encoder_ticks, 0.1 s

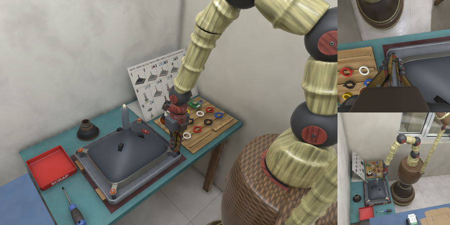R joints -2 14 48 102 1 16 -164, 462 15 70, 0 0 -100, 26 97 0, 8. Torso joints 227. Base. Camera 81 609 834, 45 -63 -63, -79 -61 5
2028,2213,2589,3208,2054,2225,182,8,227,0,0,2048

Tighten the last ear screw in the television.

2031,2210,2590,3212,2048,2223,465,0,228,0,0,2048
